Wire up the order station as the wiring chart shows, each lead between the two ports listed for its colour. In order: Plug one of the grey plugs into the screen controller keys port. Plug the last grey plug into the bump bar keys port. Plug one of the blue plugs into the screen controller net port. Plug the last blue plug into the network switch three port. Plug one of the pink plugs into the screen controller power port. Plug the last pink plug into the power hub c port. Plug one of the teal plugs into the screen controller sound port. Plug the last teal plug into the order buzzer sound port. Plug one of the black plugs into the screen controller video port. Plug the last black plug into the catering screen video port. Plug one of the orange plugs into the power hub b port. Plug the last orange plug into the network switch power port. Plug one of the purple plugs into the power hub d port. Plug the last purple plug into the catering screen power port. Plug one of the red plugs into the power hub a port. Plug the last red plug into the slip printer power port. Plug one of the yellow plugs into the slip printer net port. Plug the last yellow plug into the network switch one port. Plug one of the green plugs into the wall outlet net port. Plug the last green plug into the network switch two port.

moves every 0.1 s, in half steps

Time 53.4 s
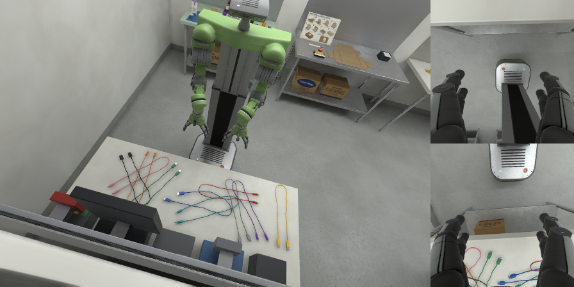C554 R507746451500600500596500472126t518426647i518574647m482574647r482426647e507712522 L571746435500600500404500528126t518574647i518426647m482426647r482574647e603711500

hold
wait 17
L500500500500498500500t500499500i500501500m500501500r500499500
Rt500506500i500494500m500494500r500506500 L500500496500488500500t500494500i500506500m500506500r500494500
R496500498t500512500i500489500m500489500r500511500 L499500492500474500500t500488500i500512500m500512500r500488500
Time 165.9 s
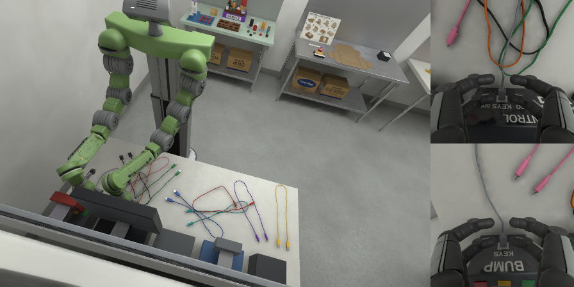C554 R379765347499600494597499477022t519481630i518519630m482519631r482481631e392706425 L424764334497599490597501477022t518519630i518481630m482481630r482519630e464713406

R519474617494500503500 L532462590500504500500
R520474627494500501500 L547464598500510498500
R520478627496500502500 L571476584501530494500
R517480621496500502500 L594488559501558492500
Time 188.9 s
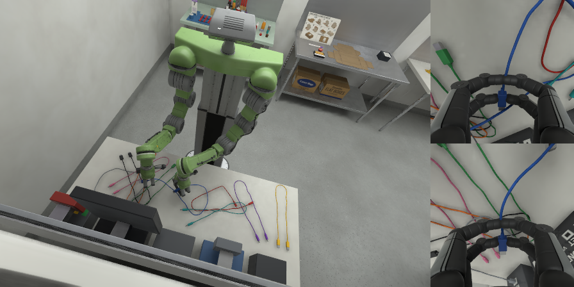C554 R448758366494599489536492407000t518494629i518504629m482513630r482487630e476722441 L493768361491599493561500421000t519505628i518496629m482487630r482513630e552729416

R522482498498418514500e511486511 L566440469489428511500
R520482498496416514500e510486519 L564440469489426509500e516498504
R516482498494416513500 L558434470485432506500
R514482500492418513500 L547426477481444506500
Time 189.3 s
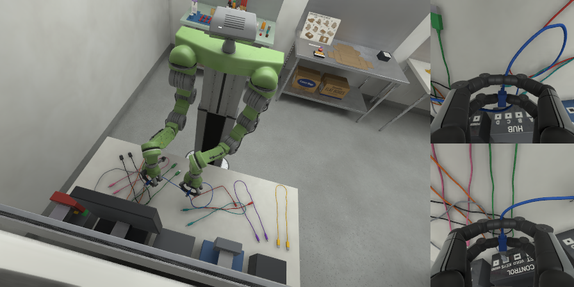C554 R453755365492598483583497445000t518495629i518504629m482513630r482487630e478720445 L506755353491597479592500462000t519505628i518496629m482487630r482513630e558730417

R514462500487432513500 L532414483473460507500
R514428500474464513500 L517402490467476508500m500533472
R512398499464490512500 L506394497465488506500
R508384499460504512500 L502392500463492506500
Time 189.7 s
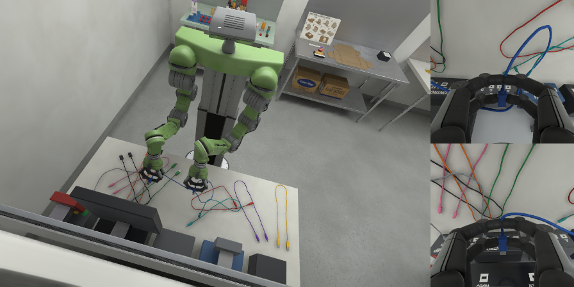C554 R455741363490593464596500473000t518495629i518504629m482513630r482487630e480719452 L511735350492590457598500482000t519505628i518496629m482487630r482513630e558728420

R504380498460508512500 L500392500463492506500
R500380498460510512500 L500394498463492504500
R500384498462510512500 L498396498465492504500
R500390498464508512500e504494500 L498406500467494504500
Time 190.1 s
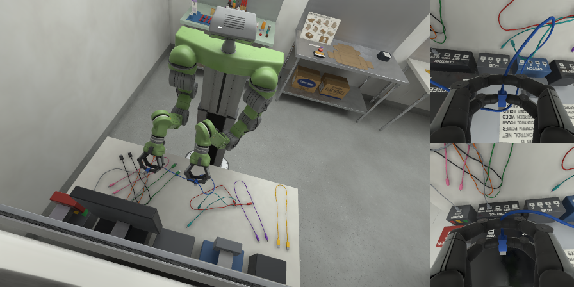C554 R455715362479577440594500467000t518495629i518504629m482513630r482487630e482719454 L511712349492575434599500487000t519505628i518496629m482487630r482513630e554724421

R502404498469506511500e504494498 L500422500473494503500
R502432500477506508500e502496498 L500446502482496502500
R502462500487504505500 L500468502488498501500
R500484500
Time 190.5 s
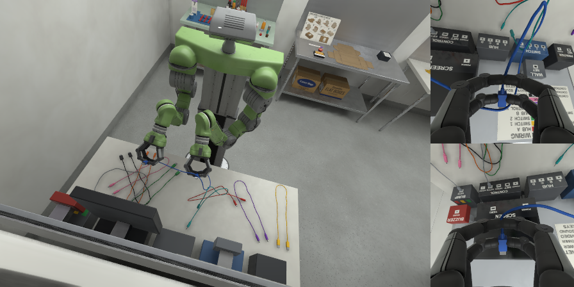C554 R455700361472565429593500463000t518495629i518504629m482513630r482487630e482718454 L510700349493564424600500490000t519505628i518496629m482487630r482513630e551723422

R500494500498500502500
hold
hold
hold
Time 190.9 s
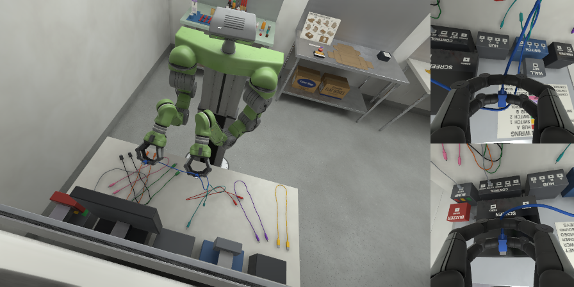C554 R455699361472564429593500463000t518495629i518504629m482513630r482487630e482718454 L510699348493564424600500490000t519505628i518496629m482487630r482513630e550723422

hold
R502500504
L500498502
hold
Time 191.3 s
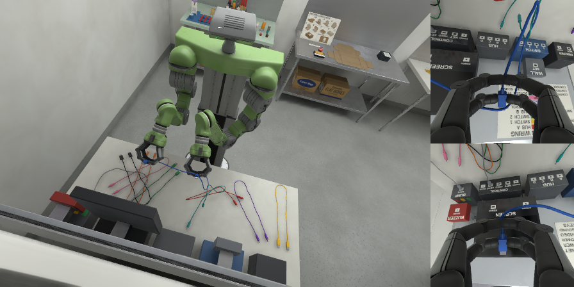C554 R455700361472564429593500463000t518495629i518504629m482513630r482487630e482719454 L510699348493564424600500490000t519505628i518496629m482487630r482513630e550723422

hold
hold
hold
hold
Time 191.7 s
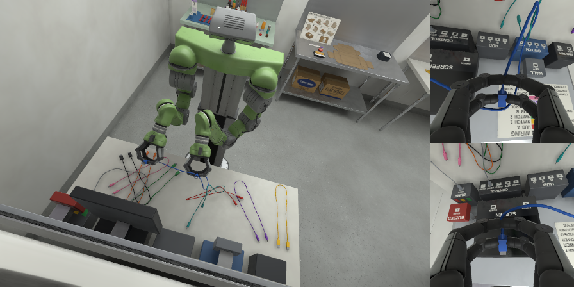C554 R455700361472564429593500463000t518495629i518504629m482513630r482487630e482719454 L510699348493564424600500490000t519505628i518496629m482487630r482513630e550723422

hold
hold
hold
hold
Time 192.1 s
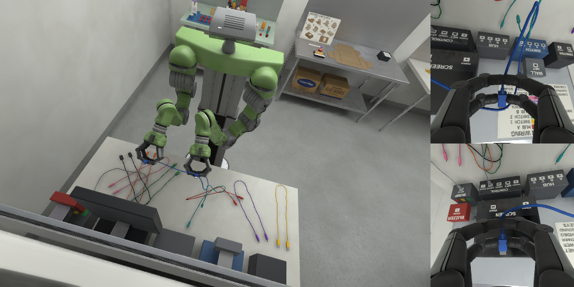C554 R455700361472564429593500463000t518495629i518504629m482513630r482487630e482719454 L510699348493564424600500490000t519505628i518496629m482487630r482513630e550723422

hold
hold
hold
hold
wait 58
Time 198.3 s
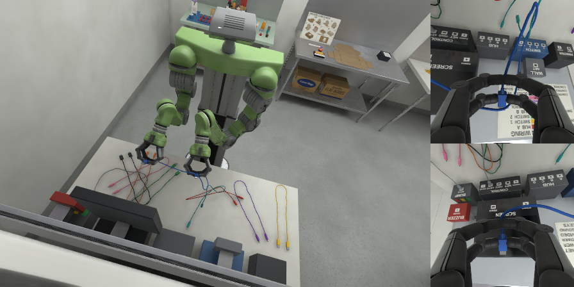C554 R455700361472564429593500463000t518495629i518504629m482513630r482487630e482719454 L510699348493564424600500490000t519505628i518496629m482487630r482513630e550723422

hold
hold
hold
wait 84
R500506500504500498500 L508510503506502501500
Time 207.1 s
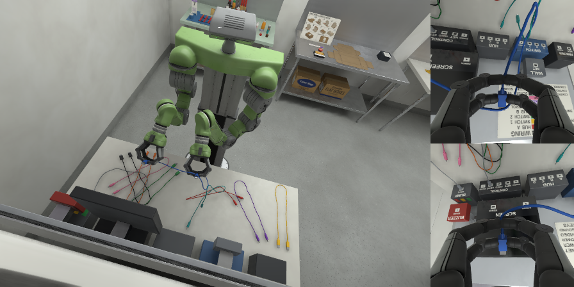C554 R455700361472564429593500463000t518495629i518504629m482513630r482487630e482719454 L510700348493564424600500490000t519505628i518496629m482487630r482513630e550723422

R500514498506498499500 L516524502512508499500
R501528494510498497500 L527548497523516496500
R501544492517496494500 L537568494533522494500
R501558488523496491500 L545582493541526491500
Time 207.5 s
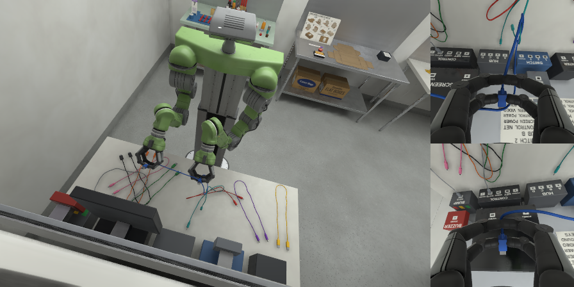C554 R455707360476572435594500465000t518495629i518504629m482513630r482487630e482718453 L516712348486578439597500478000t519505628i518496629m482487630r482513630e556724420

R502564486525494491500 L547588491544530489500
R500568486527494491500 L547590491544530487500
R500570486527494491500 L547592491542530483500
R500570486527494491500 L545592493540530480500
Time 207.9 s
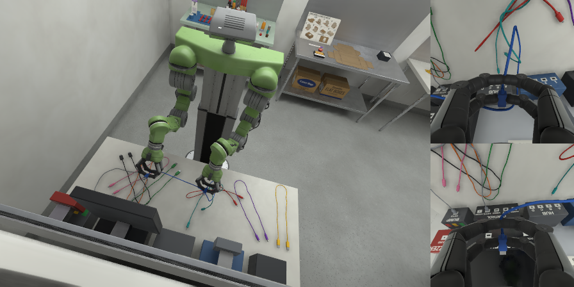C554 R455723357484585450595500469000t518495629i518504629m482513630r482487630e480716448 L526732346486594470590500456000t519505628i518496629m482487630r482513630e564722417

R500568486527494491500 L545588495540528480500
R500568486527496491500 L545576497539526478500
R500570484527496491500 L542564501535524476500
R498570484527494493500 L542554505531522475500
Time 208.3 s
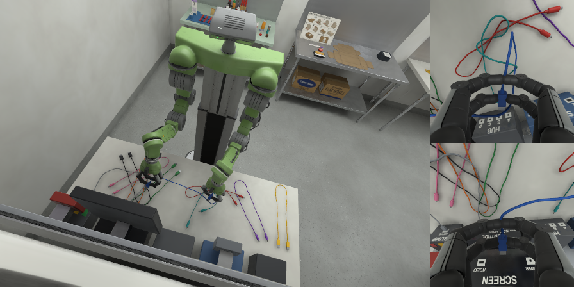C554 R455738353491594468596500473000t518495629i518504629m482513630r482487630e478715441 L535748347498600499580500440000t519505628i518496629m482487630r482513630e566716413

R498566486527494493500 L542548507531520475500
R499560488523494494500 L540542506529518475500
R501550490519496494500 L536538506525516477500
R501536494515498496500 L525528507518512482500
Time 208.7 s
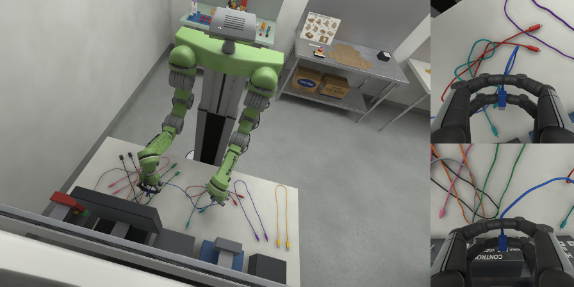C554 R455751351496599484597500476000t518495629i518504629m482513630r482487630e476714433 L543757348516597518572501431000t519505628i518496629m482487630r482513630e565707408

R500520498508498499500 L515516506511508487500
R500508500 L508506505
R502500502500500500500
hold
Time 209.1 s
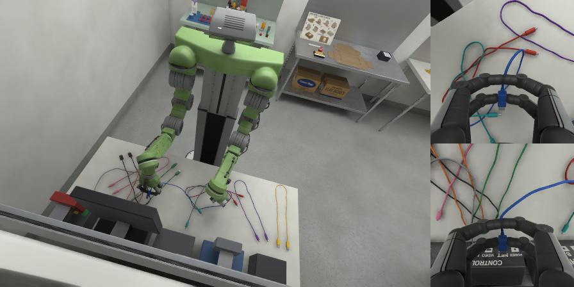C554 R454753351497599487597500477000t518495629i518504629m482513630r482487630e475713430 L545758348520596521570500429000t519505628i518496629m482487630r482513630e564706406

hold
hold
hold
R500500500 L500500500
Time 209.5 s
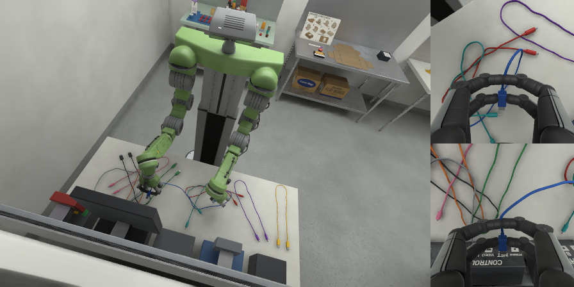C554 R454753350497599487597500477000t518495629i518504629m482513630r482487630e475713430 L545758348520596521570500429000t519505628i518496629m482487630r482513630e564706406

hold
hold
hold
hold
hold
hold
R500498502
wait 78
R500506496 L506502487496492504500
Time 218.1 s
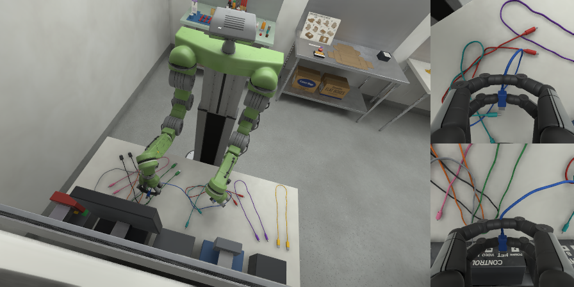C554 R454753350497599487597500477000t518494629i518504629m482513630r482487630e475713430 L545758348520596521570500429000t519505628i518496629m482487630r482513630e564706406

R497518488498500500500e499500494 L510506467489482509500e510520485
R495538475 L517516437478466518500
R492554465496500500500 L522524410467450525500
R489556456e496512485 L524528394457442523500e526564481
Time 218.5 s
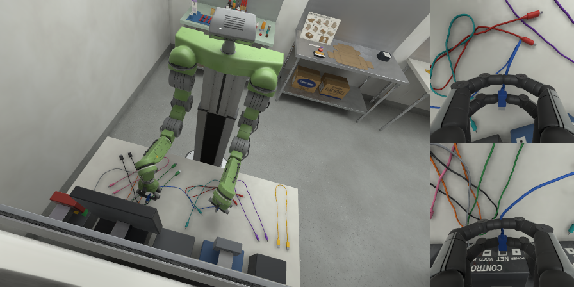C554 R453760345497599486597500477000t518494629i518504629m482513630r482487630e474715427 L547762335506599510585500447000t519505628i518496629m482487630r482513630e567715401

R485552452500500500500 L522528390455440521500
R487538454504498500500 L511526405468456513500
R489526456506498499500 L501526422485476504500
R490520461506500499500 L493526437500492500500
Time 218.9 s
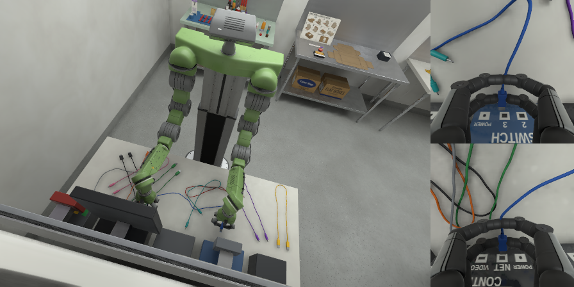C554 R451769335498599489597500478000t518494629i518504629m482513630r482487630e472712417 L550768314497599489597500476000t519505628i518496629m482487630r482513630e569720395

R490516467504502498500 L489524451504498498500
R494510477502500498500 L492516465504500498500
R497504488502500500500 L496508481
L499500494500500500500
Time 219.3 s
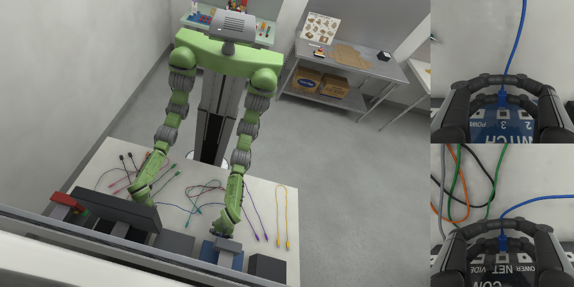C554 R449773329499600492597500477000t518494629i518504629m482513630r482487630e470709410 L548772305498600493597500477000t519505628i518496629m482487630r482513630e567715386

hold
hold
hold
L500500502
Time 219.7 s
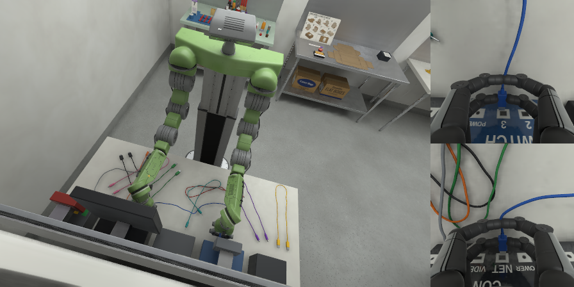C554 R449772329498600492597500477000t518494629i518504629m482513630r482487630e470709410 L548772305498600493597500477000t519505628i518496629m482487630r482513630e567715385

hold
hold
hold
hold
hold
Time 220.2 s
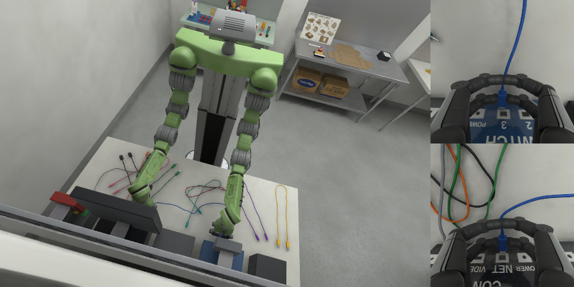C554 R449772329498600492597500477000t518494629i518504629m482513630r482487630e470709410 L548772305498600493597500477000t519505628i518496629m482487630r482513630e567715385

hold
hold
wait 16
R500500500 L502498500
R498500498 L502498496
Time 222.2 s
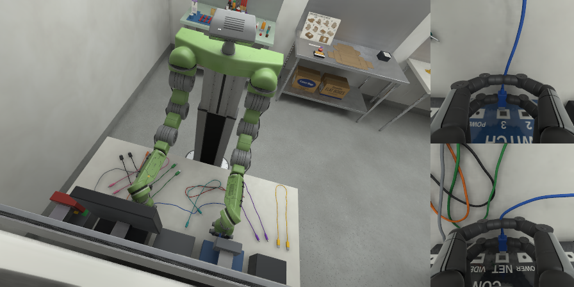C554 R449773329498600492597500477000t518494629i518504629m482513630r482487630e470709409 L548772305498600493597500477000t519505628i518496629m482487630r482513630e567715385

R495500493 L501500490
R493498489 L501500488500500502500
R495498487 L501498488
R497498490 L501498490
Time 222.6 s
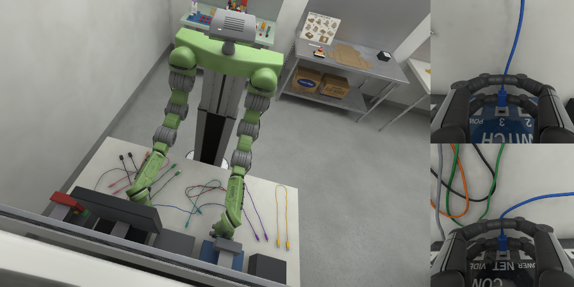C554 R448773326498600492597500477000t518494629i518504629m482513630r482487630e469707407 L548772302498600493597501477000t519505628i518496629m482487630r482513630e567713383

R499498492 L499498492
R497496492498500502500 L499498492
R497498490 L497496488
R498498486496500500500 L496498485
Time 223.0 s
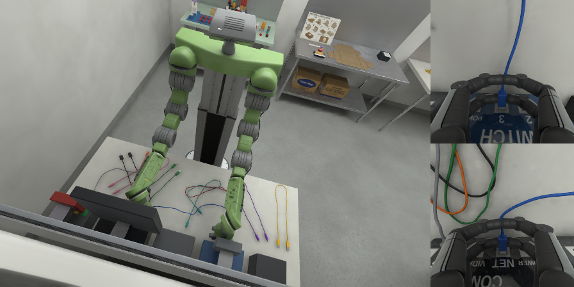C554 R447773324498600491597500477000t518494629i518504629m482513630r482487630e468706405 L548772300498600493597501477000t519505628i518496629m482487630r482513630e566711380

R496498483 L496498481
R494496481 L496498481
R494496479 L496496479
R494496477 L494498477
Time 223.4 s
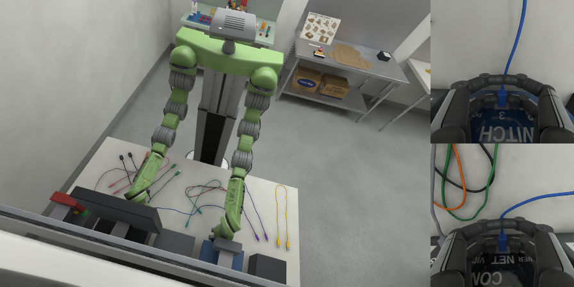C554 R447773322498600491597500477000t518494629i518504629m482513630r482487630e468704402 L547773298497600493597501477000t519505628i518496629m482487630r482513630e566708377

R494498481 L496498479
R494498481 L496498481
hold
R496498483 L496498483
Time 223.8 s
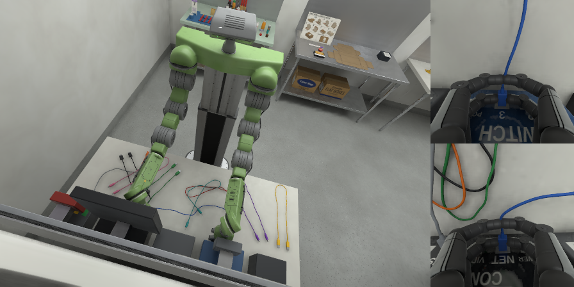C554 R447773322498600490597499477000t518494629i518504629m482513630r482487630e467703401 L547773298497600493597501477000t519505628i518496629m482487630r482514630e565707376

R497498492 L499498490
R498498498 L500498498
R500498500 L500498500
hold
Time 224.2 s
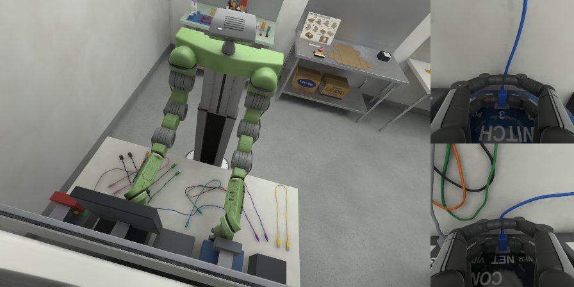C554 R447773322498599490597500477000t518494629i518504629m482513630r482487630e468705403 L547773298497600493597501477000t519505628i518496629m482487630r482513630e566709378

hold
Rt501520483i500470472 Lm500532473r500467473
Rt501514489i500478482m500474481r500526481 Lt499487489i500522481m500526481r500474481
Rt501499498i500498496m500490494r500510494 Lt499501498i500503495m500509494r500490494
Rt500488502i500513501m500504500r500496500 Lt499512502i500487501m500496500r500503500
Rt500487503i500516502m500506501r500494501 Lt500513503i500484502m500494501r500506501
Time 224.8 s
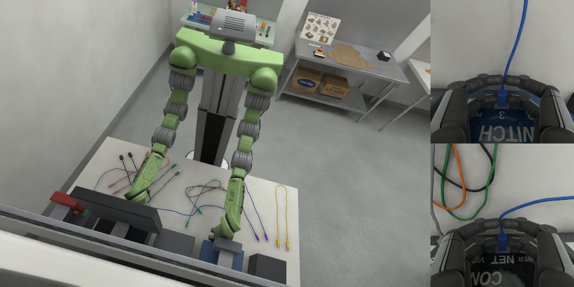C554 R447773322498599490597500477005t519488629i518509628m482514630r482486630e468705403 L547773298498600493597501477005t518512629i518491629m482486629r482514629e566709378

Rt500488502i500517503m500507501r500493501 Lt500513503i500483502m500493501r500507501
Rt500495501i500509502 L500498502t500506501i500492501m500495501r500505501
Rt500500499i500502500m500501500r500499500 Lt500501500i500499500m500498500r500501500
R501494506 Lt500498500
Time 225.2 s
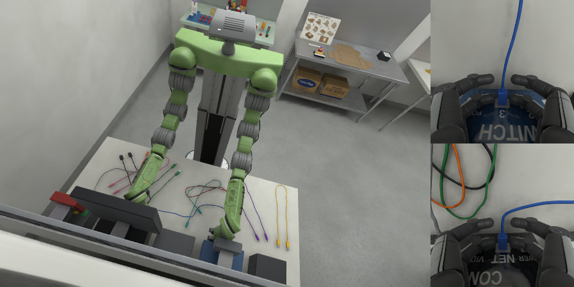C554 R447773322498600490597500477024t519481631i518520631m482519631r482481631e468705403 L547773297498600493597501477024t518520631i518480630m482480631r482520630e566709378

R501490508i500498500 L503490508m500501500r500499500
R503484510 L503482510
R504472517 L504470517
R505460527 L505462529
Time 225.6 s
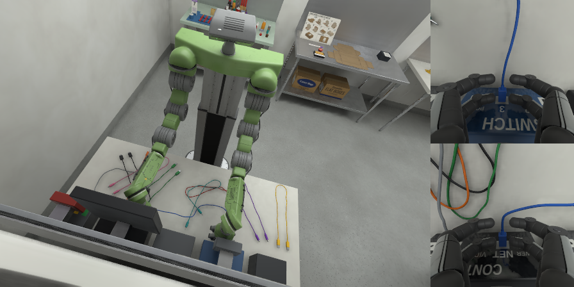C554 R447769324498599490597500477021t519481630i518519631m482519630r482481631e468705405 L547768300497600493597501477021t518518631i518481630m482481630r482519630e566710379

R513454560 L507462567
R524454593 L506468607498502500500
R534460608500510500500 L506472629496502500500
R542466607500524498500 L505474633494500501500
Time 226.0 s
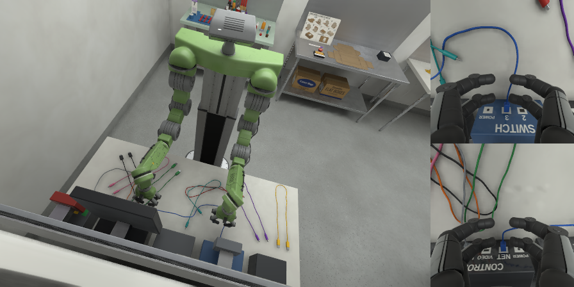C554 R453760342497599489596499472021t519481630i518519631m482519630r482481631e473711420 L548761321497599489597500476021t518518631i518481630m482481630r482519630e569719397

R552480590501548494500 L506478625496500502500
R556492573499570490500 L505482613498500500500
R560500561497580490500 L503488583
R556500555497576492500 L502492555
